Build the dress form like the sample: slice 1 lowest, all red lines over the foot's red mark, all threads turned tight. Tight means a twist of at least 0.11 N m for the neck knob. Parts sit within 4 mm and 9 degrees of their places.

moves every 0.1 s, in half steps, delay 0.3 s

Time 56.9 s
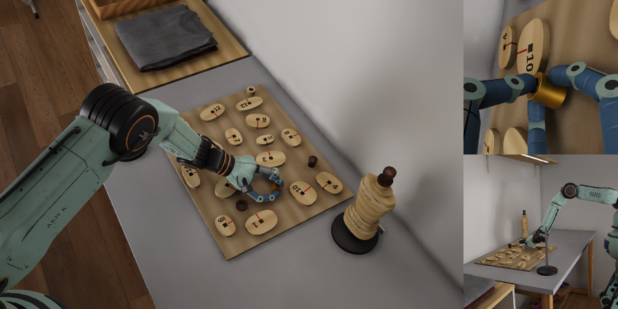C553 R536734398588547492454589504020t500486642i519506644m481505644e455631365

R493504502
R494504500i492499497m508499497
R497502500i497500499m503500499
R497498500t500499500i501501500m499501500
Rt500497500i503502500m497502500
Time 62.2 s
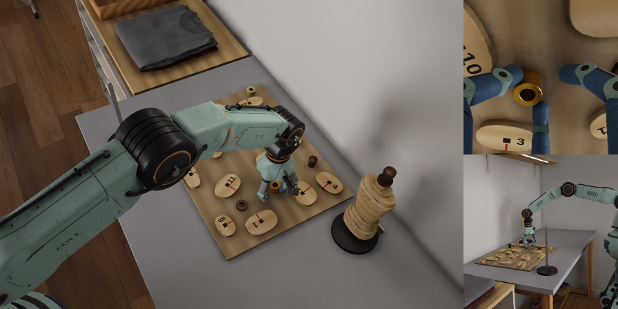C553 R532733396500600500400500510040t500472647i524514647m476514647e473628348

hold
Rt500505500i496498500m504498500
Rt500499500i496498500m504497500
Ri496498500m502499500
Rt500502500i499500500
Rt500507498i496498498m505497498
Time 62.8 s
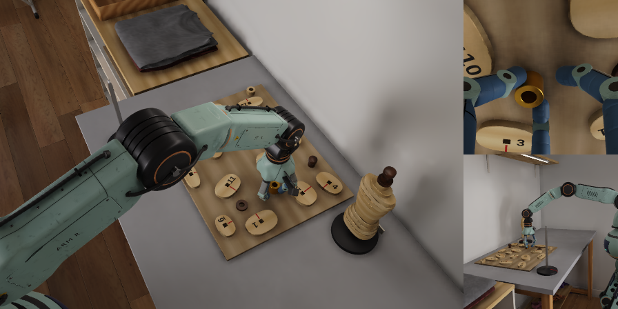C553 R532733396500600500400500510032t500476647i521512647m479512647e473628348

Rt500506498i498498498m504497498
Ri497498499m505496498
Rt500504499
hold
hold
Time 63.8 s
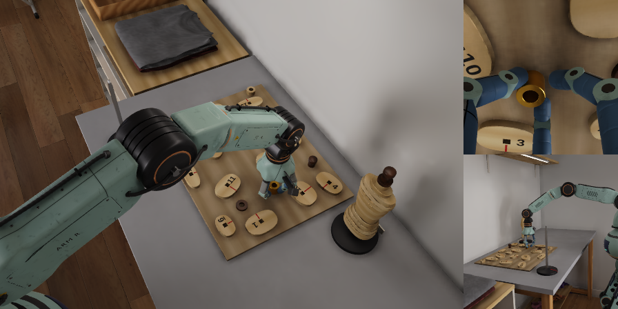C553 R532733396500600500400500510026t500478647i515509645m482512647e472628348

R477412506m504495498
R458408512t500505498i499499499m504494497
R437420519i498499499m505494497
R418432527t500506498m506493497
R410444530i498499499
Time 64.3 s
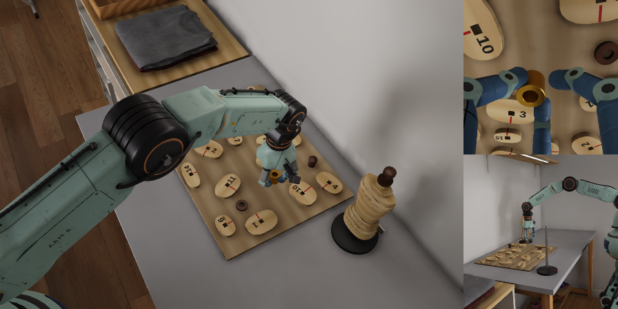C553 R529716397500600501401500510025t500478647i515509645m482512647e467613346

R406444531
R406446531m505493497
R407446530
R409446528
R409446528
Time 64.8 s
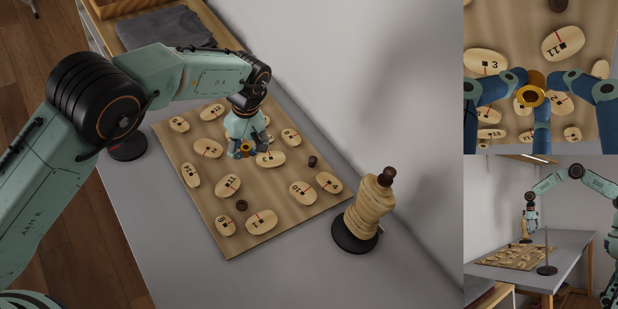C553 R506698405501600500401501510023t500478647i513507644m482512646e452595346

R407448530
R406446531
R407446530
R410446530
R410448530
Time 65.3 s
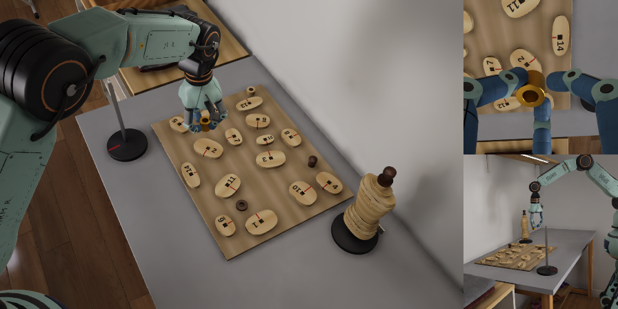C553 R480684413501600500400501510023t500478647i513507644m482512646e437584345

R407450530
R403452531
R403456531
R402462533
R402466533
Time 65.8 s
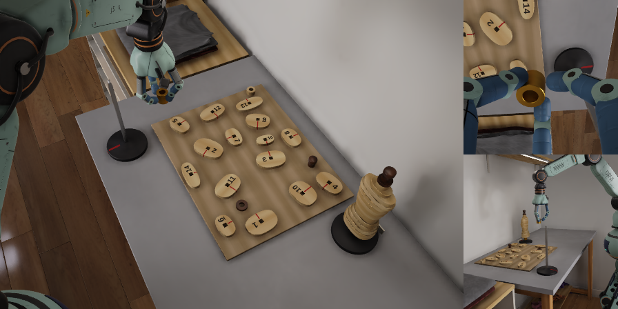C553 R455669422501600500400501510023t500478647i513507644m482512646e425579344

R410472530
R427478524
R449486515
R469494509
R486498506
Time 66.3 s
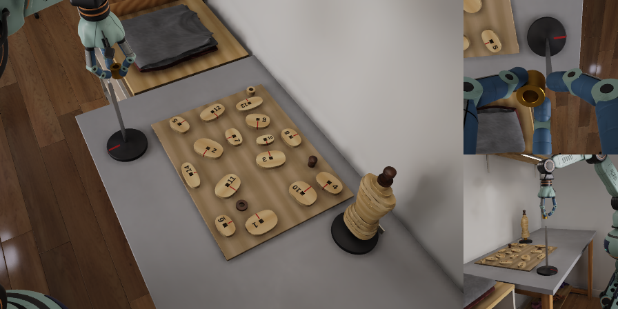C553 R429660431501600500400501510023t500478647i513507644m482512646e415578347

R496498501501500501500
R500500500
hold
hold
hold
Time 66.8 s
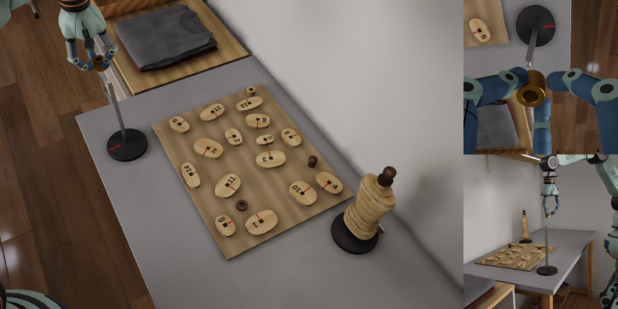C553 R423659433500600500400500510023t500478647i513507644m482512646e414579347

R503510503
R506524506t500507497m504492497
R506538508
R506544508
R504542504
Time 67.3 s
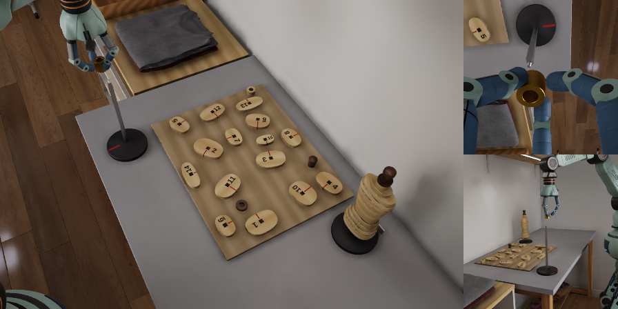C553 R424661433500600500400500510023t500478647i513507644m482512646e414580349

R501538501
R500532500
R500532500
R500532500
R500532500
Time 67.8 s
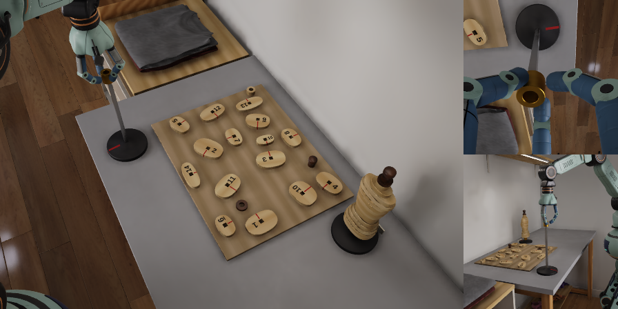C553 R425672434500600500400500510023t500478647i513507644m482512647e415583352

R500528500
R500522500
R500512500
hold
hold
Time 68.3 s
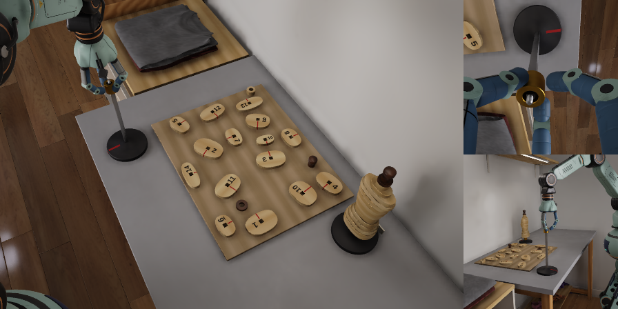C553 R425680434500600500400500510023t500478647i513507644m481512647e415585354

R499504499503500497500t500506498m505493497
R497510500507500496500
R497518500513500493500t500505498i501501501m504494498
R497522497515500490500
R497526497517500488500
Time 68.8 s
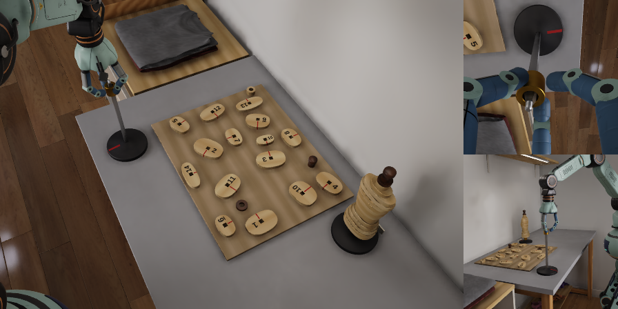C553 R425683434502600504401502510023t500478647i513507644m482512647e415584353

R497528500517500488500m504495498
R497526500518500487500i501500500
R499526499518500487500m503495498
R499528499518500487500
R497530500518500487500
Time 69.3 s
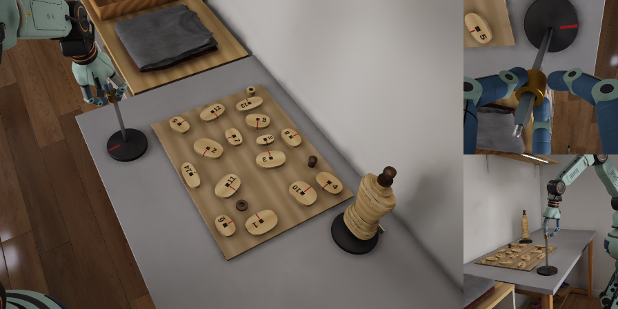C553 R425689434513598518401511511024t500478647i514508645m482512647e412580350

R497530500517500488500
R497534500515500490500
R497554500510500493500
R497574500
R499584501
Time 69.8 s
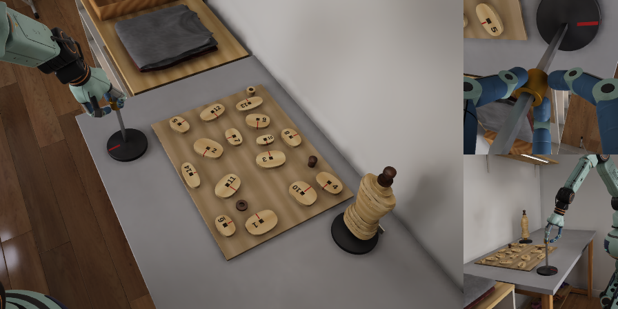C553 R425697434524592533403520514025t500477647i514508645m482512646e410580350

R500588503
R500584503
R499582501
R499564501
R500548503
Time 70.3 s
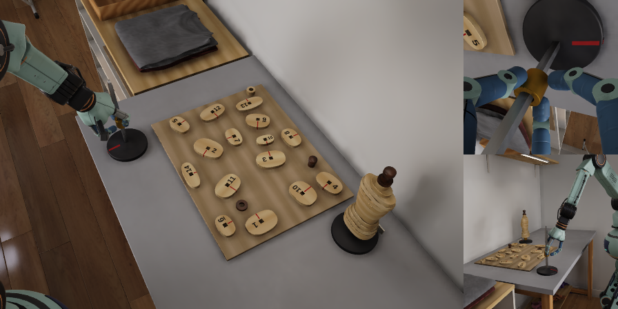C553 R425719434525591534403521514025t500477647i514508645m482511646e410591361

R500534503
R500524503t500505498m502497499
R500512503t500502500m501499500
R500504503t500499500i501501500m499501500
Rt500497500i503502500m497502500
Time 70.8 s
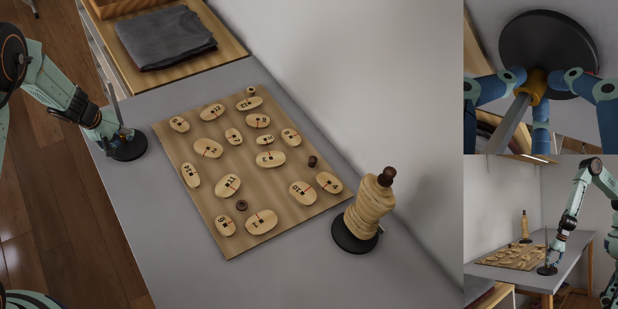C553 R425731434525591534403521514025t500476647i514508645m482511646e410599367

Rt500495499i505503500m495503500
Rt500493499i510506501m492504500
Rt500493499i509505501
Rt500498500i507504502
Ri504502501
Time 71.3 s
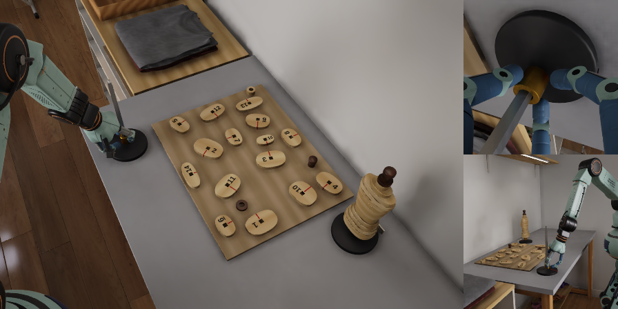C553 R424731434525591534403521514036t500470647i519511645m477513646e410600367

Rt500502500
Ri502501500
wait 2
R500490500
R500474500
R500450500
R500428500
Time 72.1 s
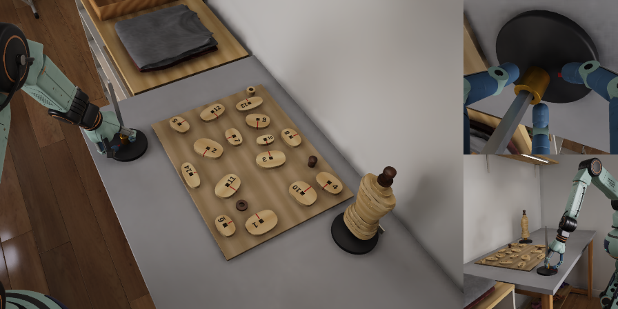C553 R425731434525591534403521514047t500468647i527516646m473515646e410599367

R501408499
R500396497
R499394499
R501400501496500501500
R506412503486500509500
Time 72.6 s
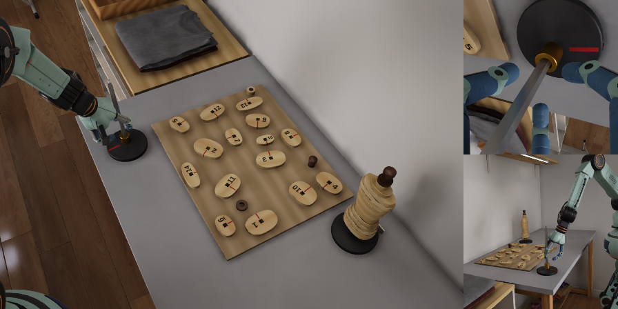C553 R425710434525591534403521514047t500468647i527516646m473515646e410586356

R506424503476500516500
R503430503471500522500
R500432503469500523500
R501428504468500522500
R503426503471500519500
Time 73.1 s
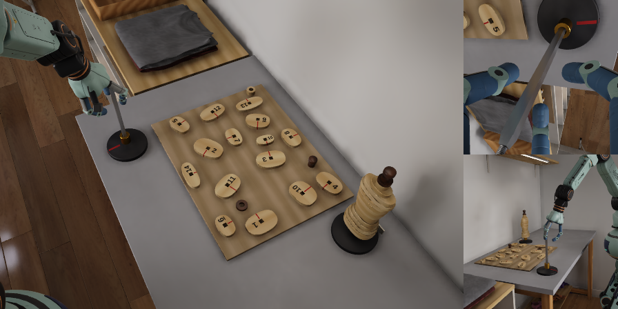C553 R425688434517596523402515512047t500468647i527516646m473515646e412579348

R506414500482504513500
R511410494492510506500t500494500i505503500m494504500
R525440485497520503500t500486500i512507500m487507500
R539480480499532501500
R543506478499538501500
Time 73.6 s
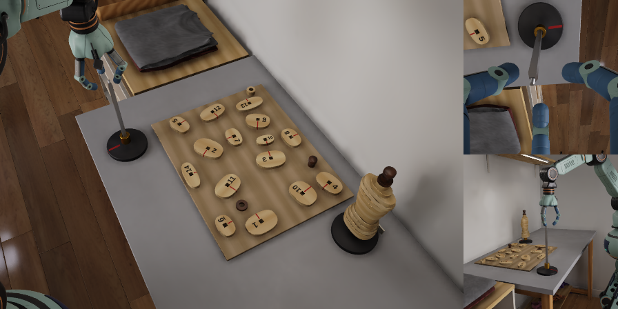C553 R425667434501600501401501512047t500468647i527516646m473515646e415580349

R543514478500538500500m497502500
R543518475500538500500
R543516475500538500500
R542516477499536499500
R543520478499536499500
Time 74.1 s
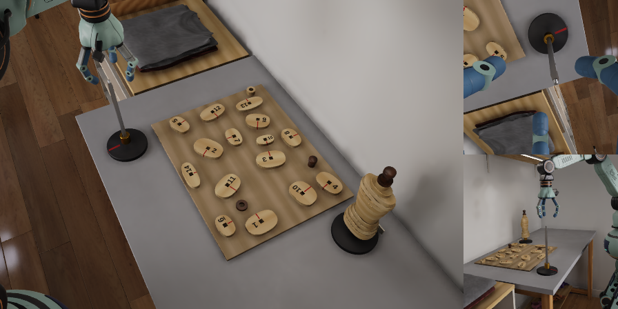C553 R435663428500600500409500542074t500455646i539522646m461522646e419578345

R541522478500538500500
R539522477500538500500
R539522480500536500500
R539524480500536500500
R539524480501538499500
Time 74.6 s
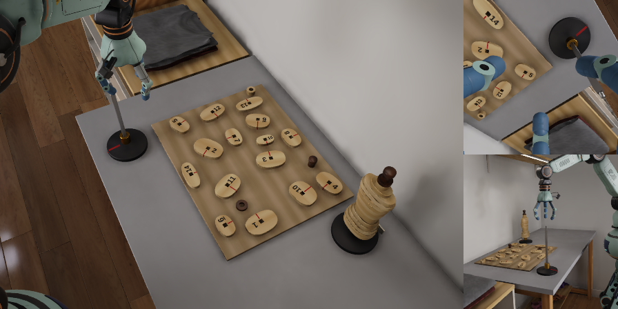C553 R447669422500600500430500571075t500455646i539522646m461522646e423577343

R538524478500538500500
R538524478500536500500
R539526480500536500500
R539526480500538500500
R539526480500538500500
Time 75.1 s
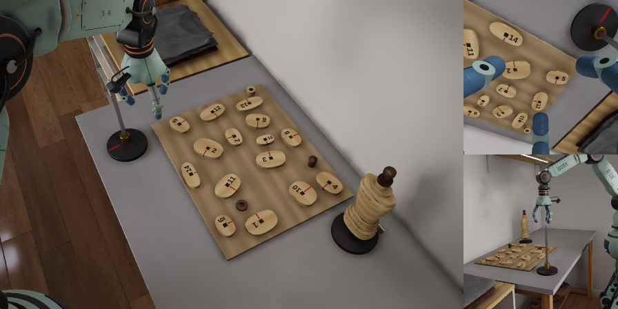C553 R458676415500600500462500592075t500455646i539522646m461522646e428578342

R539526480500538500500
R539526477500538500500
R539526477500538500500
R539524480500538500500
R539524480499536499500
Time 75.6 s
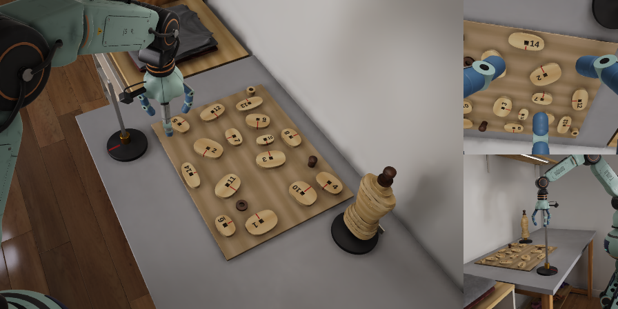C553 R468682410499600500493500600075t500455646i539522646m461522646e433579341

R539526480500536497500
R538526478501538499500
R539526477500538500500
R541526478500538500500
R538526481500536500500
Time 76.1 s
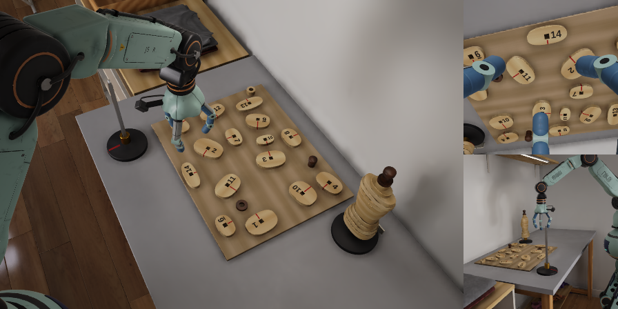C553 R479689404500600500528500596075t500455646i539522646m461522646e439582341

R538524478500536500500
R538526478500538500500
R539526480500538500500
R539524480501536499500
R538524478501536499500
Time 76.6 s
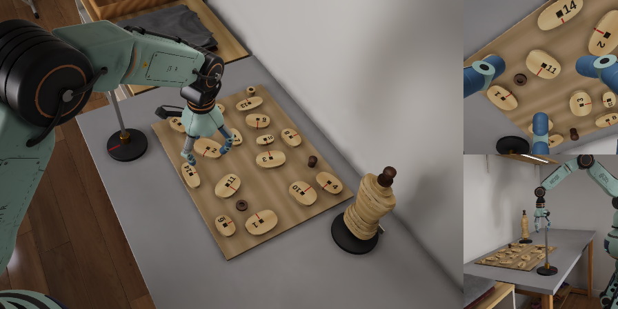C553 R489696398500600500560500580075t500455646i539522646m461522646e445585341

R539526477500538500500
R539526480500538500500
R539526480500538500500
R538524478500536500500
R538526478500536500500
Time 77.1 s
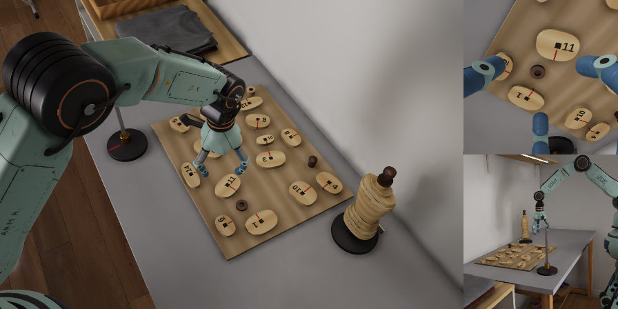C553 R500703392500600500585500553075t500455646i539522646m461522646e452590341

R538524481501536499500
R539526480500536497500
R539524480499538499500
R538526478500538500500
R538526478500536500500
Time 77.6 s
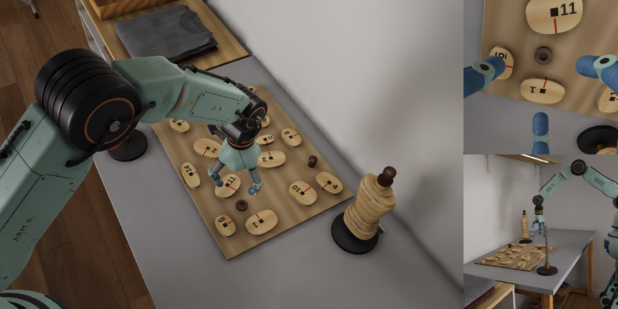C553 R510710386500600500598500521075t500455646i539522646m461522646e459595340

R539526477500538500500
R539524480501538499500
R536524480501536499500
R534522482500532500500
R528518485500526500500
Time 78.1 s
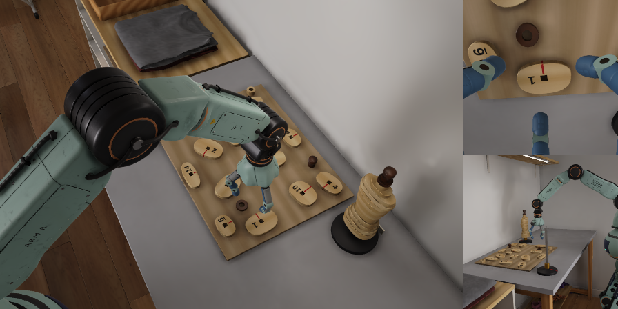C553 R521717380500600500599500485075t500455646i539522646m461522646e466602339

R520514488500518500500
R513508493500512500500
R506502497
hold
hold
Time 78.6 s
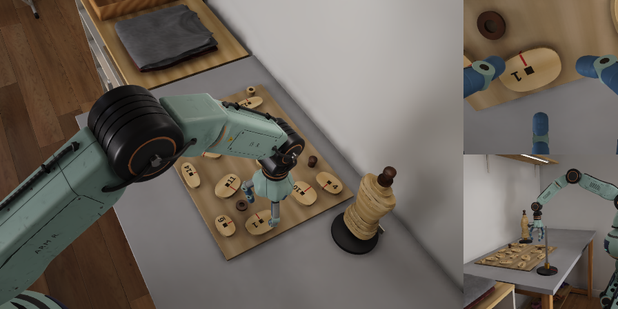C553 R528722376499600500592501461075t500455646i539522646m461522646e471607337

R501514501
R504530501500498497500
R504548501
R503554500500498500500
R500546500
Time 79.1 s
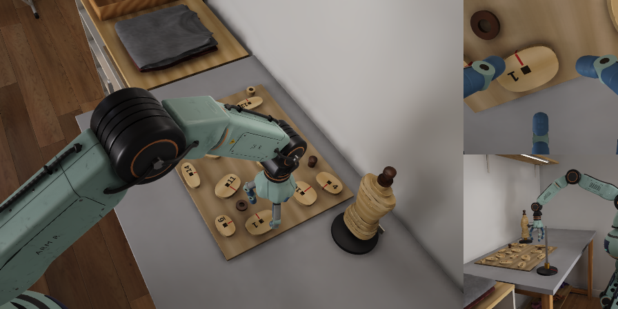C553 R529724376500600500592500460075t500455646i539522646m461522646e472609338

R500532500
R500516500
hold
hold
Rt500505500i496498500m504498500
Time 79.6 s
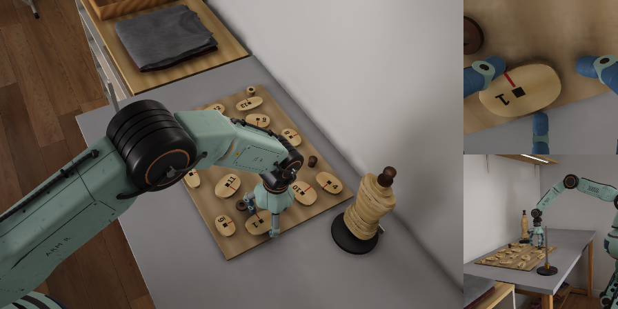C553 R529736376500600500592500461075t500455646i539522646m461522646e474616340

hold
Rt500505500i496498500m504498500
Rt500505500i496498500m504498500
Rt500499500i496498500m499500500
Rt500501500i499500500m501499500
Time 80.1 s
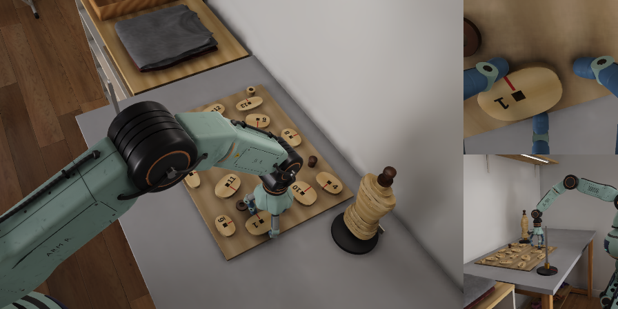C553 R529736376500600500592500461067t500459647i536521646m464521646e474616340

Rt500504499i496498499m506496499
Rt500506499i496498499
Ri496497499m506495499
Rt500506499i497498500
Rm505494499
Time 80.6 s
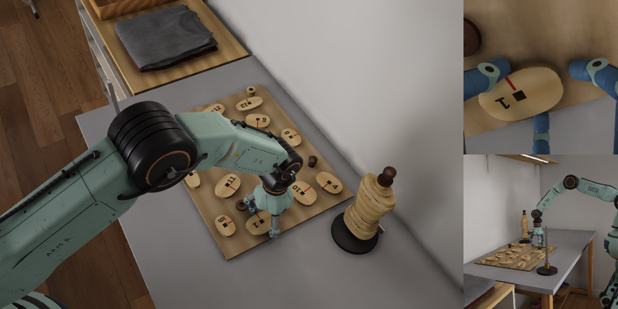C553 R529736376500600500592500461062t500460646i531518646m466522647e474616340

hold
hold
R500488500
R500474500
R500454500
R497434503500498500500
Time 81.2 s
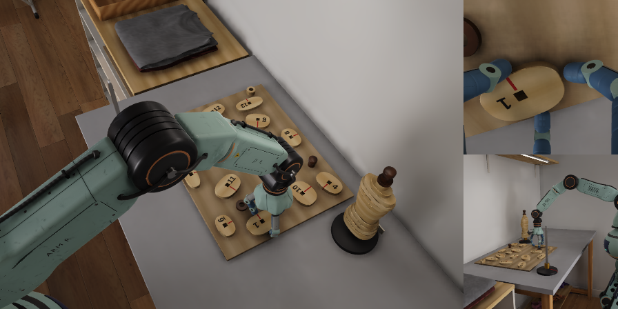C553 R529735376500600500592500461059t500461646i528516646m466522647e474615340

R485416510500492500500m504493499
R466412520500486500500
R445422533500478500500
R430438544499470501500
R423446548499466501500
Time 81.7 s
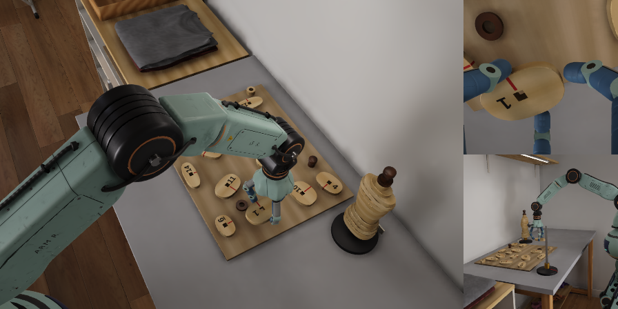C553 R526716378501600500594499467059t500461646i528516646m466521647e467602337

R419450552499466501500
R419450552500466500500
R419450552500464500500
R419450552499464501500
R419450552499464501500
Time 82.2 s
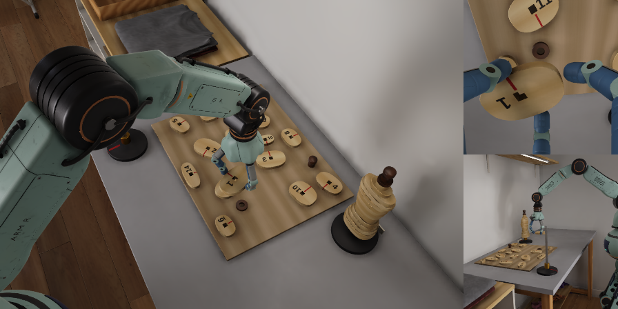C553 R505701392501600500600499497059t500461646i528516646m466521647e453590340

R419452552500464503500
R420452551501466501500
R420452551500466500500
R420452551499466501500
R419450552499464501500
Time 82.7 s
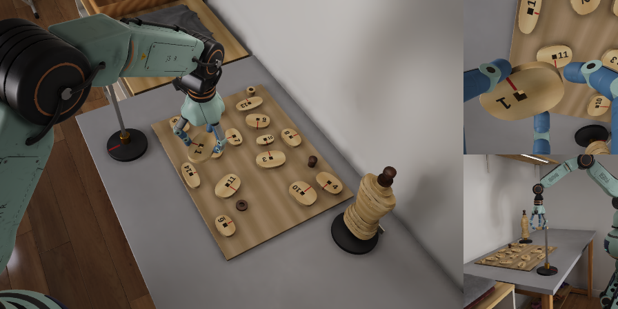C553 R483687406501600500595499531059t500461646i528516646m466521647e440583342

R422452549500466500500
R420454551501466501500
R416454552501464501500
R417458554500464500500
R416460555499464501500
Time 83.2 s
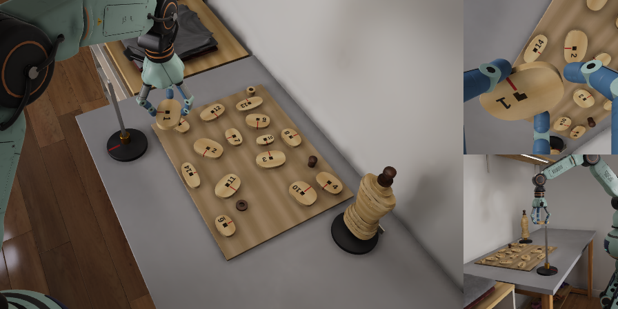C553 R461674420501600500580499560059t500461646i528516646m466521647e429580345

R415466554499466501500
R415468554500466500500
R427474546500470500500
R437480539501474501500
R457486528501482501500
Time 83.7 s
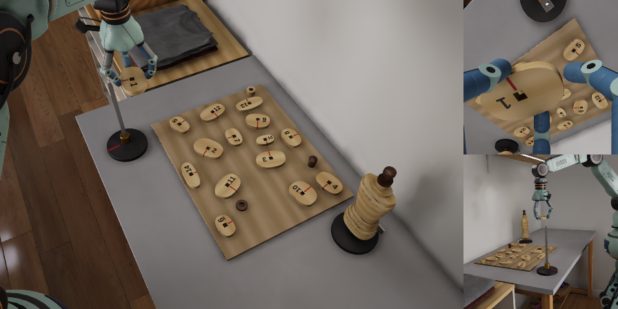C553 R438664435501600500556500583059t500461646i528516646m466521647e420583352

R475492517500490500500
R489498509500496500500
hold
hold
hold
